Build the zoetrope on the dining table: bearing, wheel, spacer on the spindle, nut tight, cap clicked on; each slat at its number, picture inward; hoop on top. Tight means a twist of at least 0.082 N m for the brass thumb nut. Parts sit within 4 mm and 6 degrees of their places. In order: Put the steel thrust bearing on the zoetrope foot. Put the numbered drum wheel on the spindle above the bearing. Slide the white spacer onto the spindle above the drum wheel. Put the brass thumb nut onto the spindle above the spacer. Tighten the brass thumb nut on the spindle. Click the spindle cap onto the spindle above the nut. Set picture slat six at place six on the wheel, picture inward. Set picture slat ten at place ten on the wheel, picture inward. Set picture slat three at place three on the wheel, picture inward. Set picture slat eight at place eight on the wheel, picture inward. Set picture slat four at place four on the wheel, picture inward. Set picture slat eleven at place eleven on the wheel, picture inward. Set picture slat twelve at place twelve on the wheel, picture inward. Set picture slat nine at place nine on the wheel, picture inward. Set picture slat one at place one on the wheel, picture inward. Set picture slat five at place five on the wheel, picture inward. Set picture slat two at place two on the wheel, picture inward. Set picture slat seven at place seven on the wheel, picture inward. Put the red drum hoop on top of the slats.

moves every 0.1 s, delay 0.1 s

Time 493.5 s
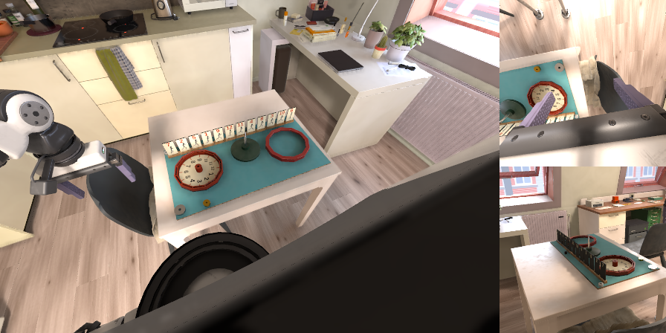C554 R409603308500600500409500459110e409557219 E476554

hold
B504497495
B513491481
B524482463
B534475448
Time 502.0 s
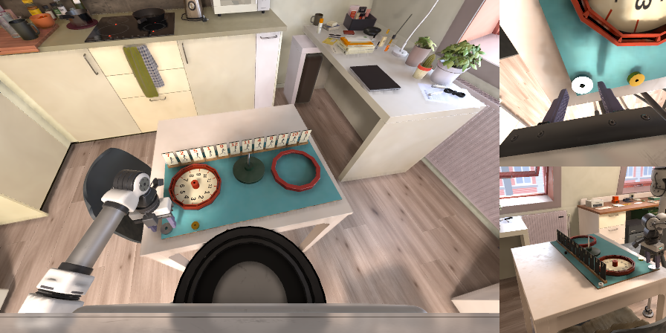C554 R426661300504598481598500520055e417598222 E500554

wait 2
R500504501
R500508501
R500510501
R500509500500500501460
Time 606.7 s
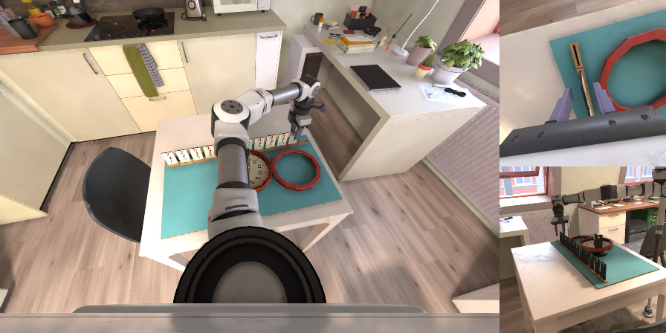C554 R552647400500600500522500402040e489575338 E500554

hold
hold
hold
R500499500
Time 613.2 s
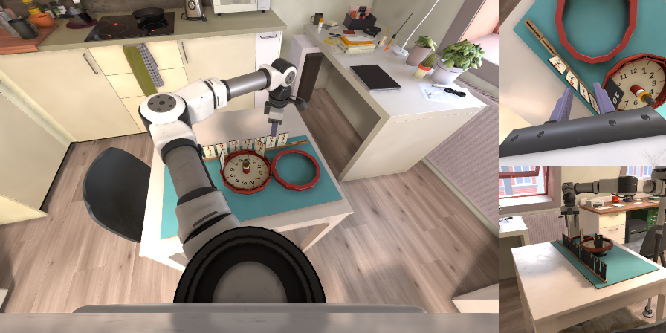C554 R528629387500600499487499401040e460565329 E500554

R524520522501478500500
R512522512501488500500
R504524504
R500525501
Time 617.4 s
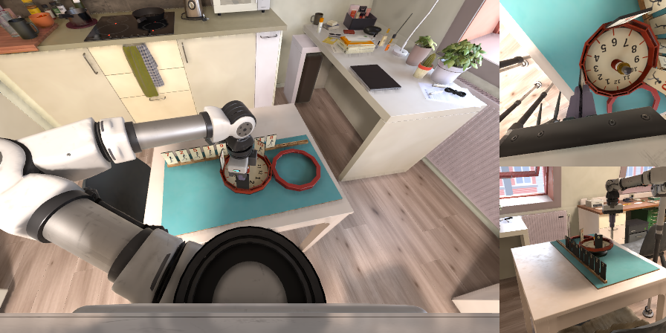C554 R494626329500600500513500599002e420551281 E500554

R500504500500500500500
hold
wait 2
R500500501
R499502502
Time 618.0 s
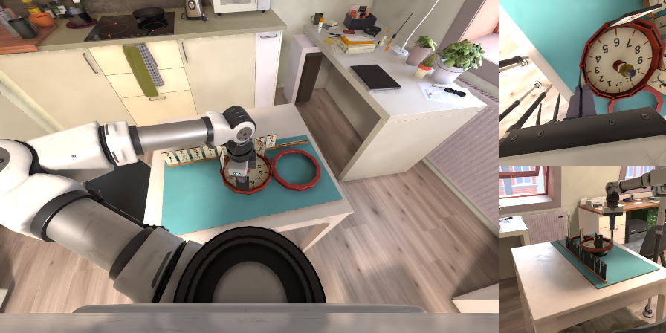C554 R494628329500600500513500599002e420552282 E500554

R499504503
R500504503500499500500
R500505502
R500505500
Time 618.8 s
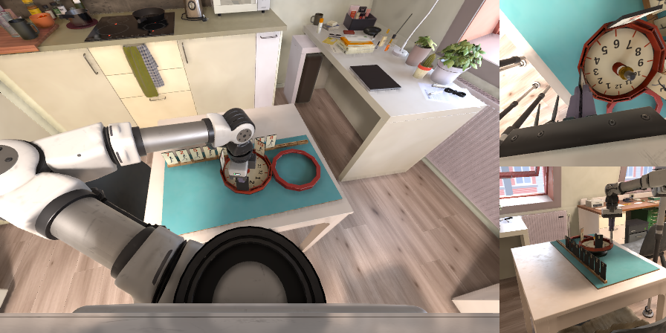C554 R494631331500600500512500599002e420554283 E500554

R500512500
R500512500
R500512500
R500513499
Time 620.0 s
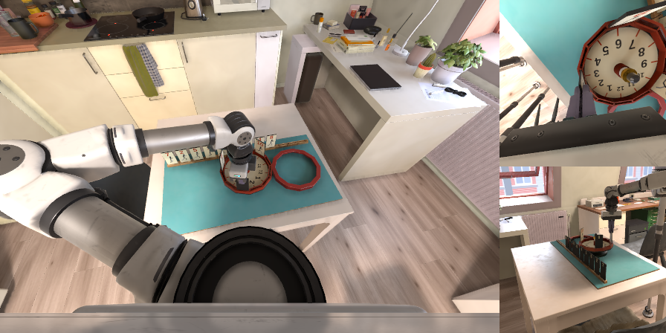C554 R494633330500600500512500599002e420555284 E500554

hold
R500505500
R500507499
hold
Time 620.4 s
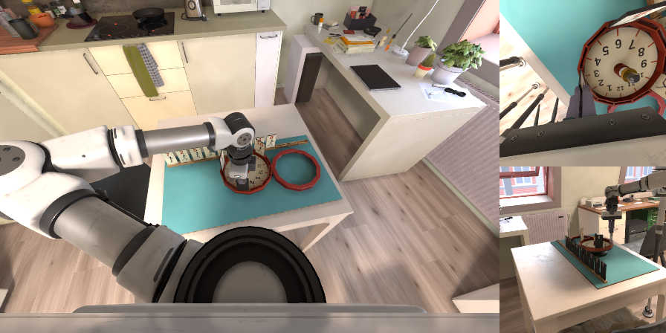C554 R494634331500600500512500599002e420555284 E500554

R500507500
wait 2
R500509500
R500511500
R500512500
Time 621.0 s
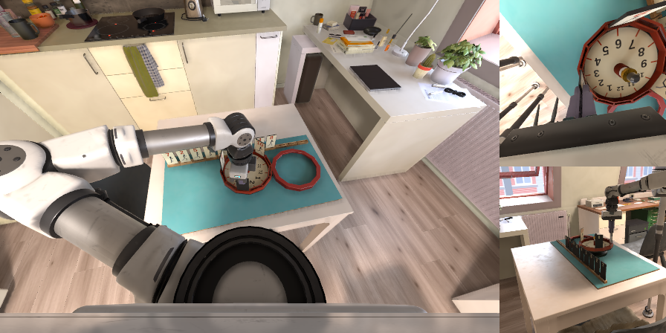C554 R494634331500600500512500599002e420555284 E500554

R500514500
hold
hold
R500515500
R500517500
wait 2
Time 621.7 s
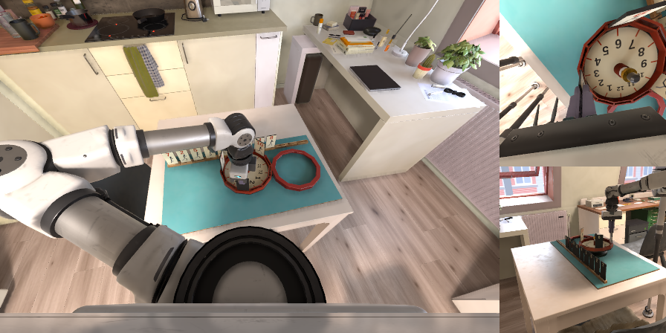C554 R494634331500600501512499599002e420555285 E500554

R499513500
R499509500
R500505499
R500502499501500500500
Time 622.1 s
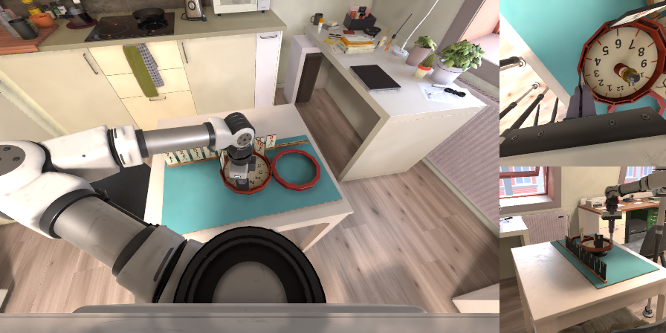C554 R494634331500600500512500599002e420555284 E500554

R501501498502500501500
R502501497503500501500
R501503497
R500506499
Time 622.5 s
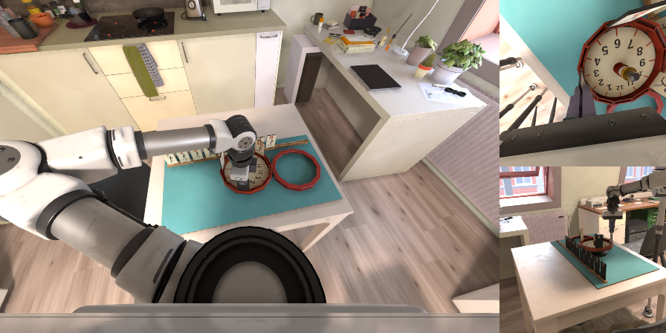C554 R495633330500600504511496599002e420554283 E500554

R500509499
R500511499
R500514499
R500516499
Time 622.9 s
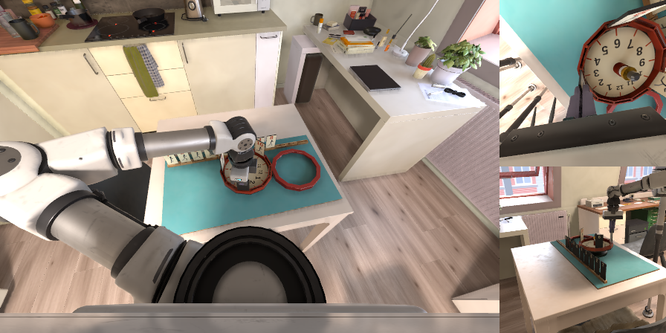C554 R495634330500600505512495599002e420554283 E500554

hold
hold
R500512500
R500508500
R500504500
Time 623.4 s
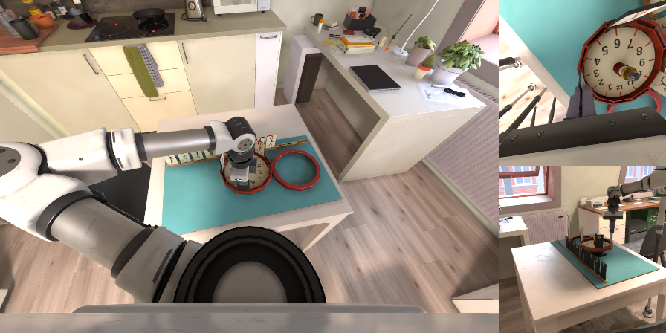C554 R495634330500600505511495599002e420554283 E500554

R500500500498500501500
R500498501497500500500
R501496501497500500500
R501497500498500500500
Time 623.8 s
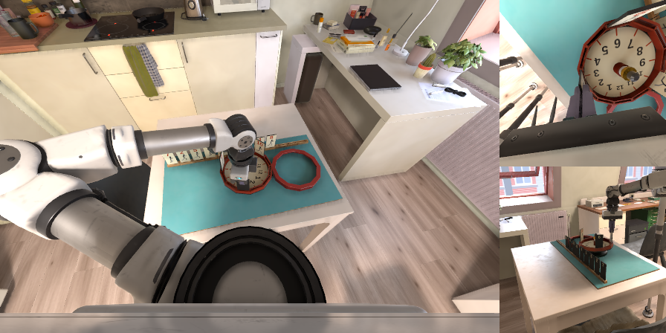C554 R495633330500600502511498599002e420554283 E500554

hold
hold
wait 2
R500500500499500500511
hold
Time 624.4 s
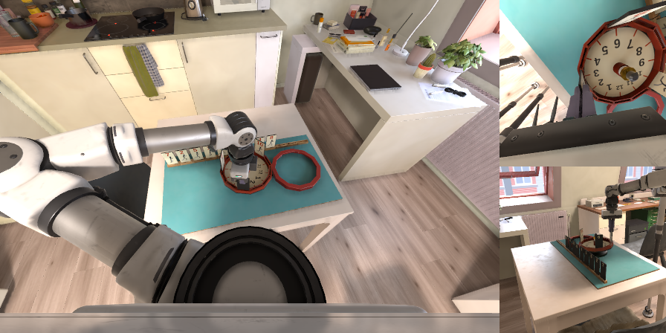C554 R495633330500600501511499599002e420553284 E500554

hold
hold
hold
R500500500
R500495500500500500527
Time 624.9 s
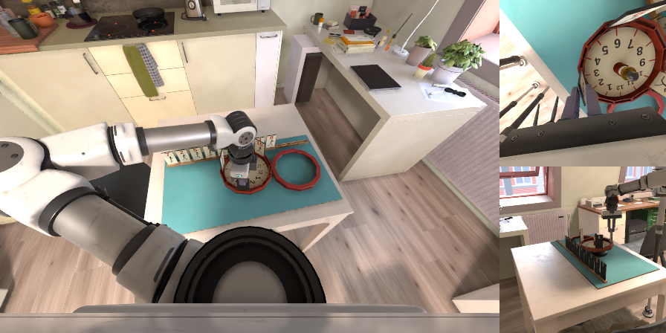C554 R495632330500600500511500599013e420553284 E500554

R500486500
R500478500
R500472501
R504475509500499500500
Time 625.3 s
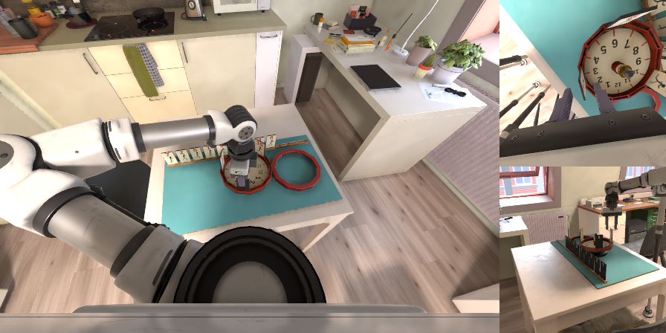C554 R495627330500600500511500599040e421551283 E500554

R510484522500497500500
R518494538500494500500
R525503553500492500500e526507550
R529508561500491500500
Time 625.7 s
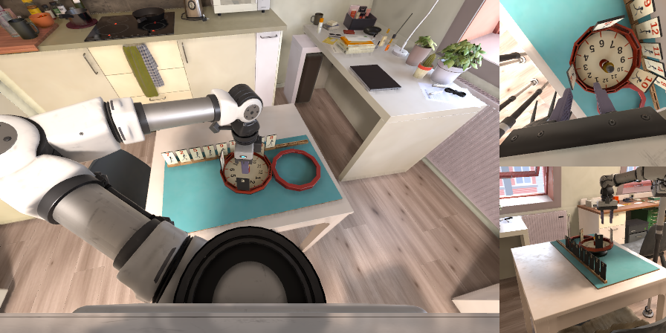C554 R499619339500600500506500600040e425547290 E500554

R530510565500491500500
R530510565500491500500
R531510565501491500500
R530512564501491500500
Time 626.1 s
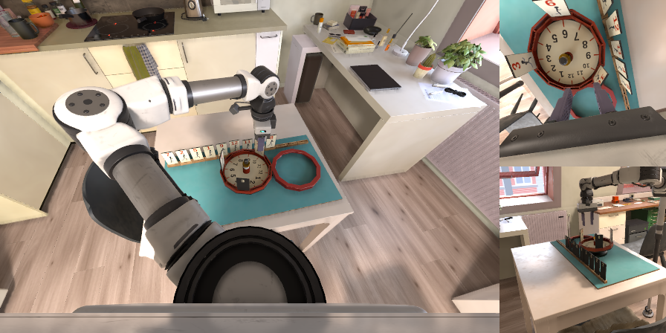C554 R512623365500600499493501600040e441552312 E500554

R528514562501491500500
R523517550501493500500
R515522532501495500500
R507529516
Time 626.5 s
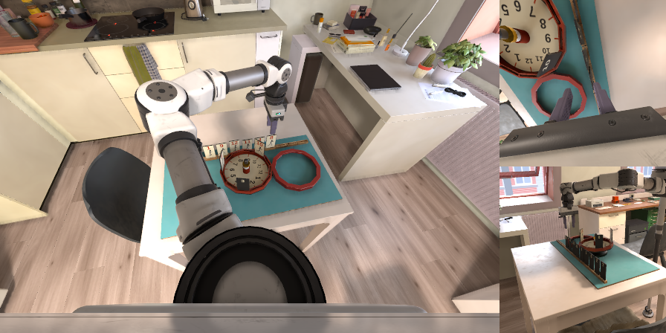C554 R524628390500600499481501598040e461558328 E500554

R502536506
R500536501
R499529500
R500518500
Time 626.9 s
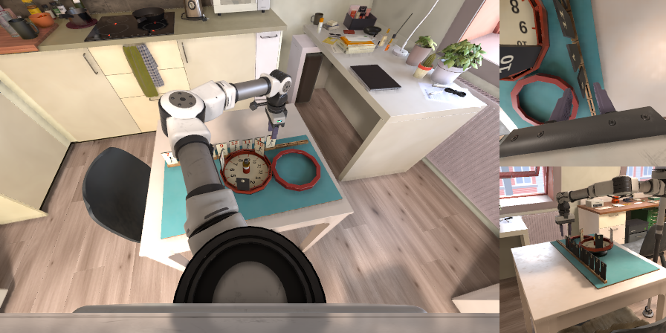C554 R525642394500600499479501598040e465566331 E500554

R500508500
hold
hold
hold
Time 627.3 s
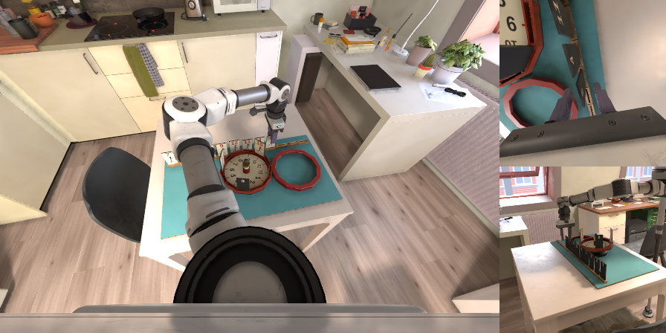C554 R525647394500600500479500598040e465568331 E500554

R499501501500500500484
R498502502500500500460
hold
hold
hold
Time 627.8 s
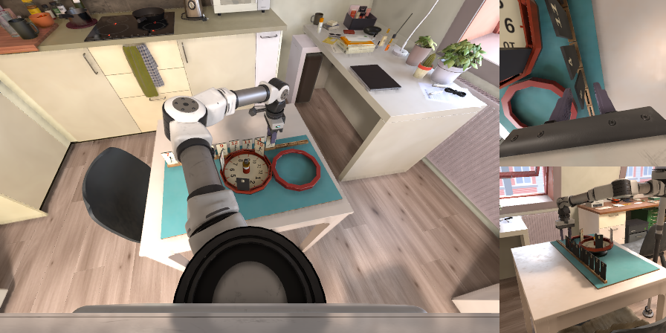C554 R525647395500600500479500598036e465569331 E500554

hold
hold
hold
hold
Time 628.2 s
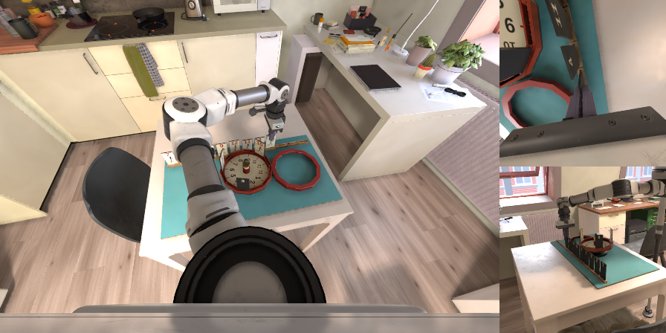C554 R525647395500600500479500598003e465569331 E500554

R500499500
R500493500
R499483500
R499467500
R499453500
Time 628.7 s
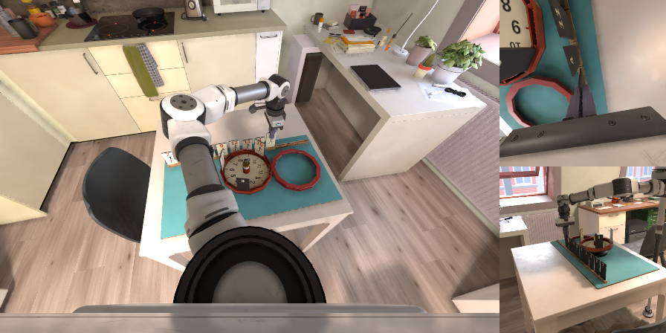C554 R525643395500600500479500598003e465567331 E500554

R498448499e496476494
R494451497500499500500e494478493
R484462492500497500500e485483489
R473474487500495500500e475486483
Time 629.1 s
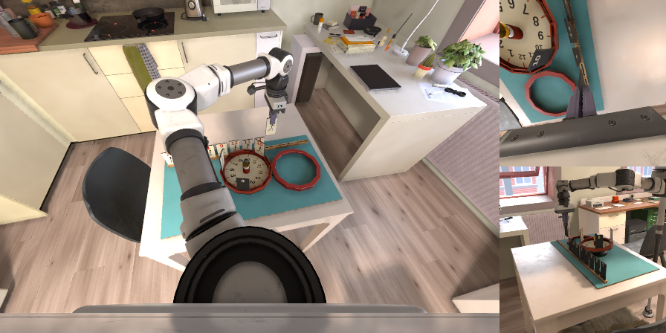C554 R523622394500600500478500598003e463557328 E500554

R458487480499493500500e465488476
R448495475499492500500
R444503473500491500500
R446509473500492500500
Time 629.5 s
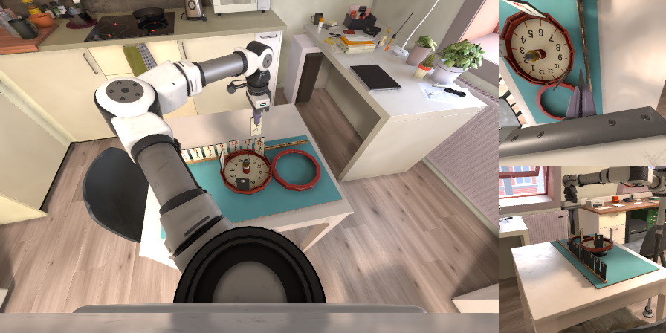C554 R504617385500600500468500595003e449552319 E500554

R456518478500493500500
R468524484499495500500
R482524492
R493518497500499500500
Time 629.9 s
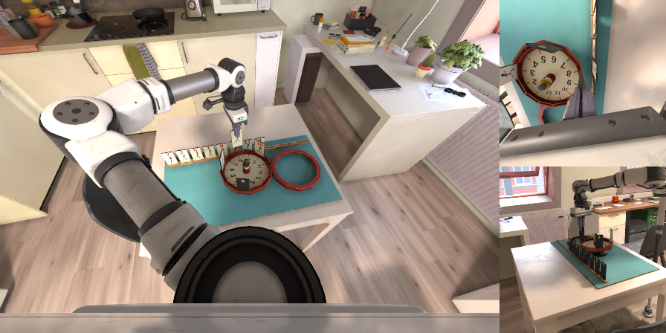C554 R487625377500600500459500591003e435553306 E500554

R498511499
hold
R500500500
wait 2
R501500499
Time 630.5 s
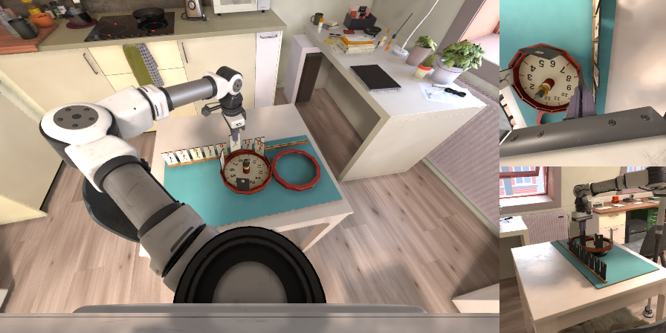C554 R486629376500600500459500591003e433555305 E500554

R502501498
R503503498
R503504498
R502505498
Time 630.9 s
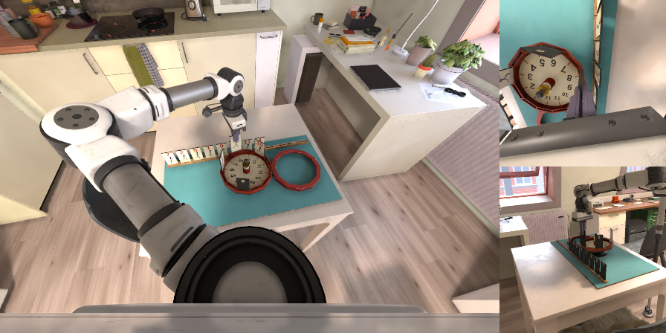C554 R487629375500600500459500591003e433555305 E500554

R501506499
R500506500
R500506500
R500506500
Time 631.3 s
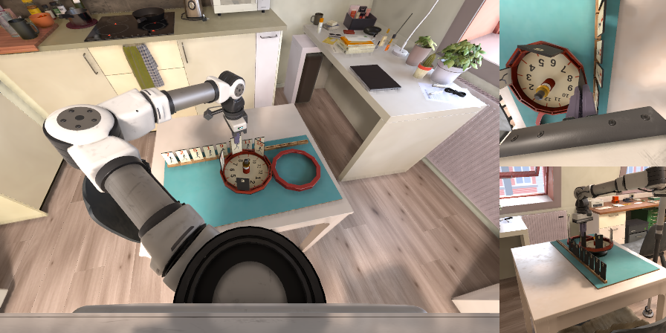C554 R488632375500600500459500591003e433556305 E500554

R500507500
R500509500
R500512500
R499513500
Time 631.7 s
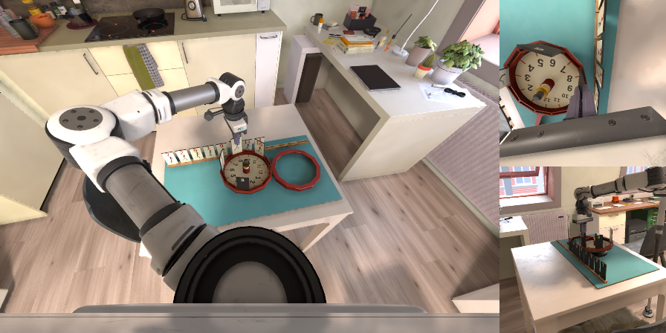C554 R488633375500600501459499591003e433556306 E500554

R499513500
R499514500
R499515500
R499514500
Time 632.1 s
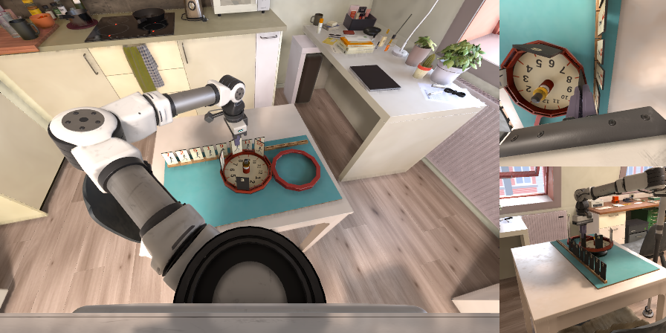C554 R488634376501600501459500591003e433558306 E500554

hold
hold
R499507500500500500510
R499505500500500500507
R499502500
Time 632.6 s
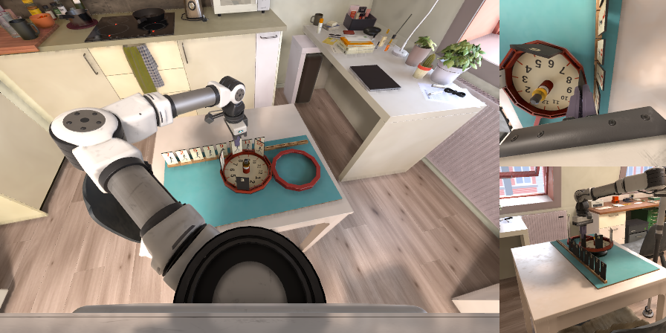C554 R488635375501600501459500591003e433558306 E500554

R499498500500500500507
hold
hold
hold
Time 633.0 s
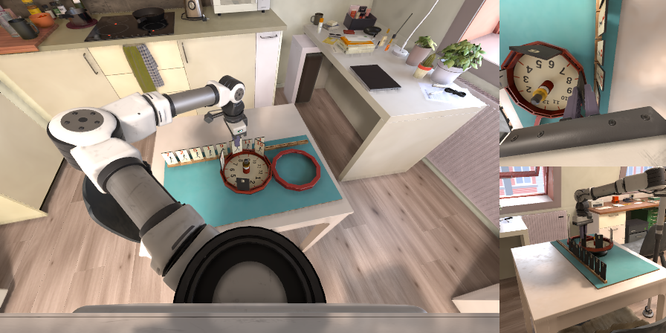C554 R488635375500600501459500591012e433557306 E500554

R500499500500500500526
R501492500
R500485500
R500479500
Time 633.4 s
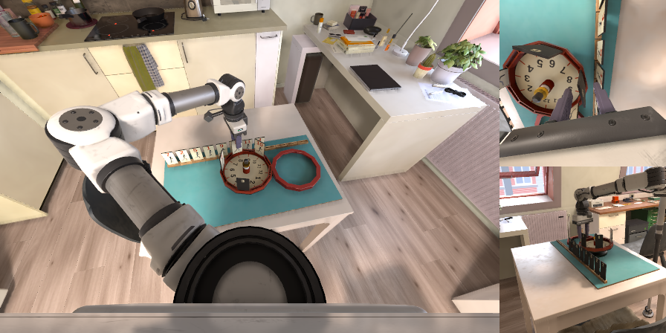C554 R488632375500600501459500591040e433557306 E500554

R502477502
R510483507500502500500
R520492514500505500500
R533501524499509500500
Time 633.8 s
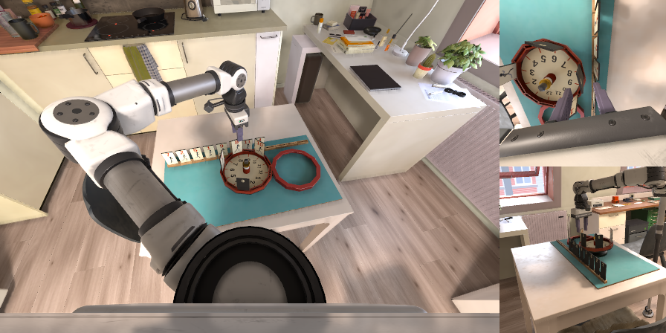C554 R490625377500600501461500592040e435553306 E500554

R542506530500511501500e535512537
R543509529500510501500e536513534
R535511524500509500500e531513527
R522518516500506500500e521514518
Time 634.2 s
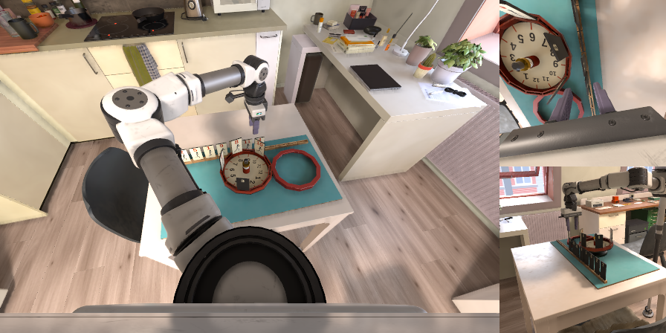C554 R507627388500600500475500597040e448556319 E500554

R511527509501503500500
R504534503
R501535501
R500530500
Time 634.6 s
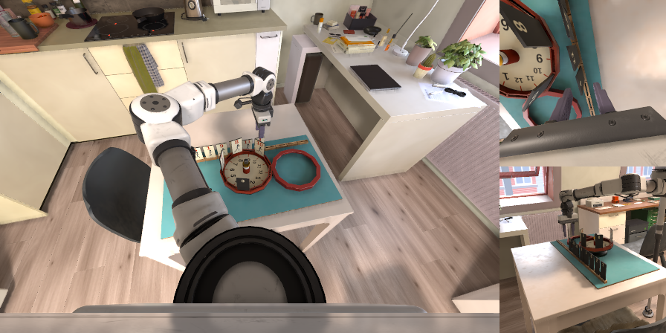C554 R511639392500600500479500598040e454563325 E500554

R500521500
R500511499
hold
hold
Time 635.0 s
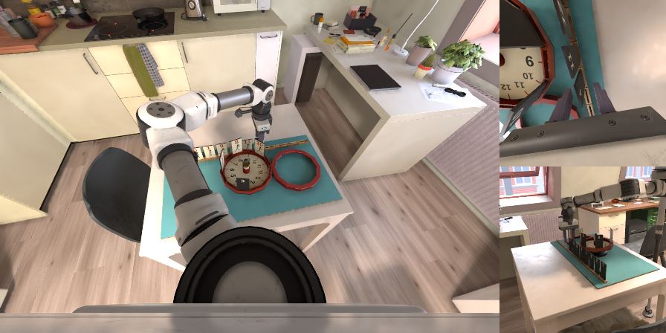C554 R511646392500600500479500598040e454568326 E500554

R500502500500500500484
R499503500500500500460
R499503500
hold
hold
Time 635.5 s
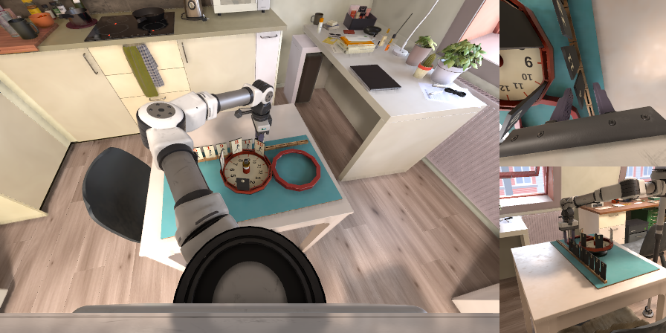C554 R511647392500600500479500598031e454568326 E500554

hold
hold
R500499500
R500491500
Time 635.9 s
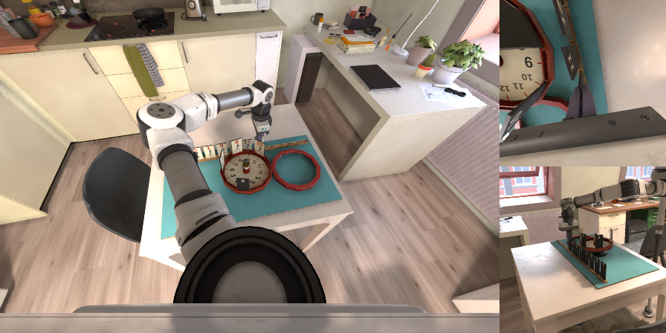C554 R511647392500600500479500598002e454568326 E500554

R500480500
R500462500
R500447500
R499441499500503500500
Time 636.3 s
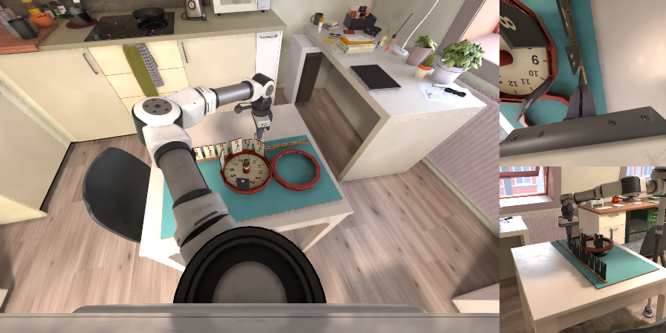C554 R511639392500600500479500598002e454564325 E500554

R498444496500508500500
R495453490499520500500
R492462484499532500500
R489473478500543500500e481494484
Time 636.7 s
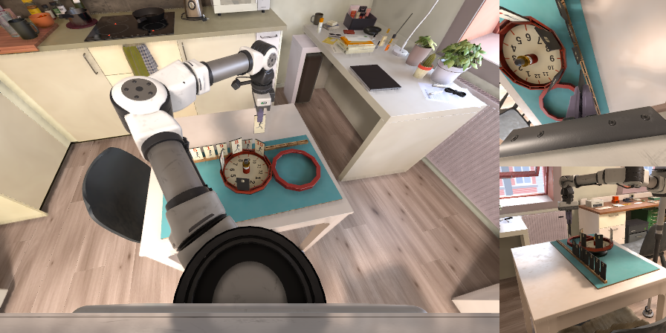C554 R510616390500600501493499600002e452552321 E500554

R487482474500550500500e478500483
R487491473499554500500e477504482
R487495473499555500500e478506482
R487497472500555500500e478509482
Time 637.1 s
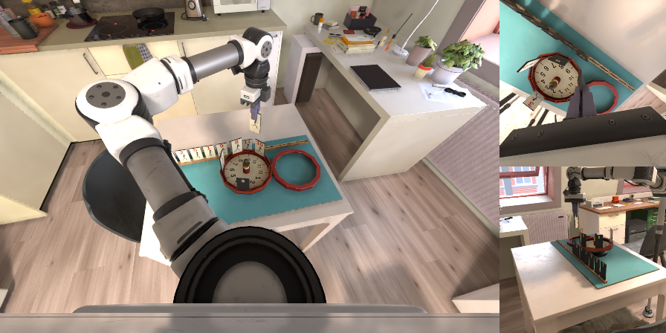C554 R505607379500600500559500581002e443551314 E500554

R487497472500555500500
R486497473500555500500
R487497473500554500500
R487497472499554500500
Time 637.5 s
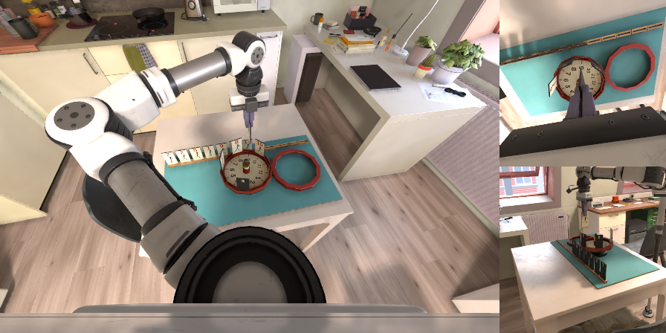C554 R499605368500600501599500513002e434554306 E500554

R487496472499555500500
R487496473500555500500
R487497473500555500500
R486497472500555500500e486501476
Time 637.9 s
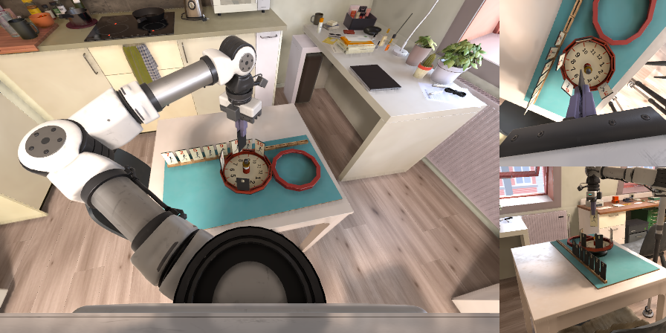C554 R494604356500600501579500438002e426559297 E500554

R486497472500555500500e486500474
R487497473500554500500e487494472
R487500473499554500500e489497474
R488506474499551501500e489507477
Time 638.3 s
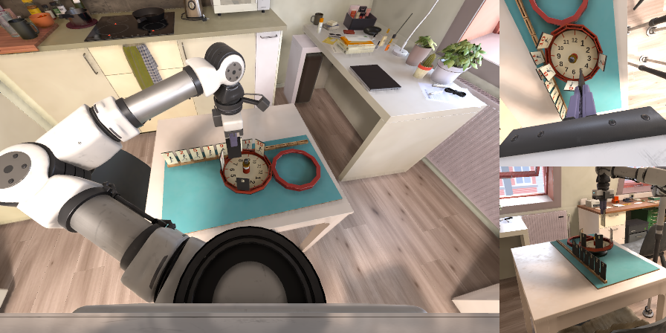C554 R488603344500600501510501401002e420559286 E500554

R489514477500546500500e490507476
R492521484500533500500e492505480
R495529490500520500500e495510488
R498540496500509500500e496519495
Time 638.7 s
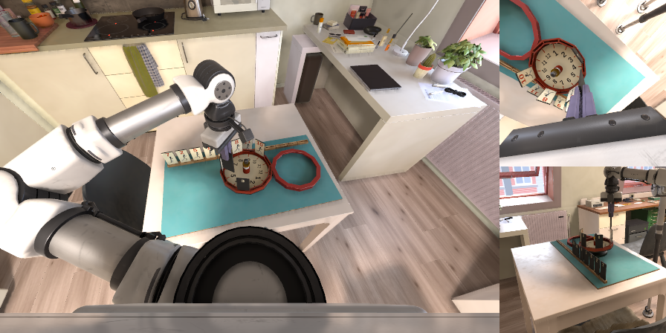C554 R483608335500600500448500414002e416561276 E500554

R500546499e497524499
R500538500
R500526500
R500513500
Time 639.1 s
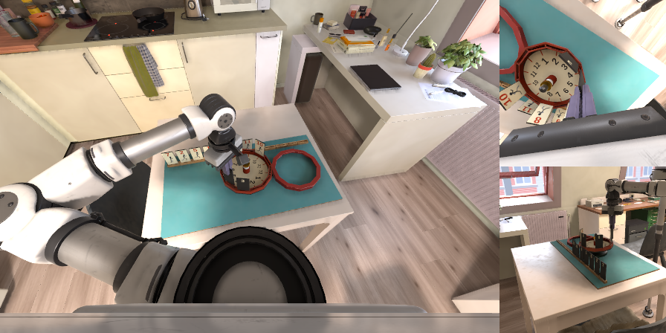C554 R483625333500600500442500419002e414570275 E500554

hold
hold
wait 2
R501500500
R502502501
